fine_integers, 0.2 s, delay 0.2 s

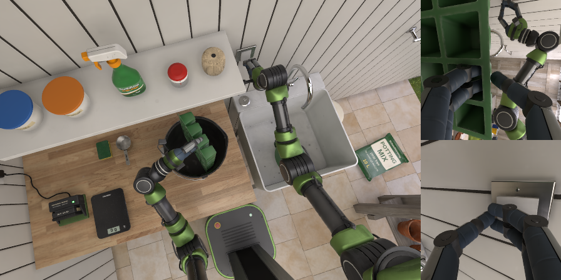R 851 -191 363, 86 7 -50, 50 4 87, 0, tips 0 -4 145, 12 5 146, -12 5 146. L 575 105 432, 39 -85 -35, -2 -38 92, 4, tips 0 8 145, 12 -14 146, -12 -11 145. Camera 368 118 1307, 22 -6 -97, -29 -96 0
85057,-19054,36298,15272,16601,9596,0,0,-375,14456,1152,497,14601,-1151,497,14601,57485,10465,43181,19307,2489,4057,397,0,828,14494,1151,-1418,14621,-1152,-1139,14465

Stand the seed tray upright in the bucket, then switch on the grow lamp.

85073,-19050,36295,15278,16603,9586,0,0,-319,14416,1151,405,14577,-1151,405,14578,57478,10526,42207,19150,2473,4079,0,0,300,14279,1151,-822,14423,-1151,-702,14294
